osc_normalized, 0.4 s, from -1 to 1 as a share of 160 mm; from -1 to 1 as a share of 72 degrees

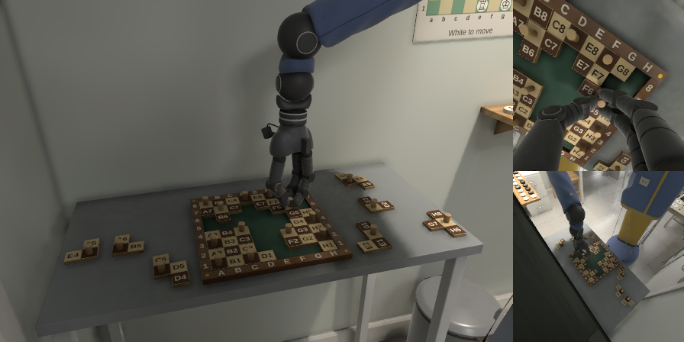R 721 -194 42, -5 8 -100, 15 -99 -9, 1, tips 0 -12 177, 15 10 178, -15 11 178. Camera 96 300 514, 75 -49 -45, -56 -83 -2

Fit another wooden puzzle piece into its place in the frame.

[-0.002, -0.009, -0.021, 0.001, 0.001, -0.007, 1.00, 0.000, 0.000, 0.000, 0.000, 0.000, 0.000, 0.000, 0.000, 0.000]
